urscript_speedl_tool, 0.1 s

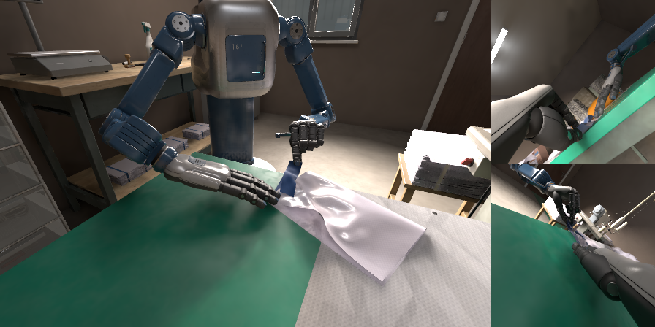R -66 407 450, 21 97 -13, 97 -20 12, 42, tips 79 147 106, 38 204 137, 6 218 144, -25 206 139, -57 174 121. L 162 337 610, -15 49 -86, 21 86 46, 0, tips 22 -54 177, 25 -73 179, 9 -62 97, -14 -58 86, -30 -57 78. Camera 1062, 0 49 87, 100 0 0

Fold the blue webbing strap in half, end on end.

speedl(in_tool([0.000, 0.000, 0.000, 0.00, 0.00, 0.00]), a=5) # right
rq_move(204) # right
set_thumb([0.000, 0.000, 0.000]) # right
set_index([0.000, 0.000, 0.000]) # right
set_middle([0.000, 0.000, 0.000]) # right
set_ring([0.000, 0.000, 0.000]) # right
set_little([0.000, 0.000, 0.000]) # right
speedl(in_tool([-0.005, 0.020, -0.018, 0.00, 0.00, 0.00]), a=5) # left
rq_move(255) # left
set_thumb([0.000, 0.000, 0.000]) # left
set_index([0.000, 0.000, 0.000]) # left
set_middle([0.000, 0.001, -0.012]) # left
set_ring([0.001, -0.003, -0.013]) # left
set_little([-0.004, -0.004, -0.011]) # left
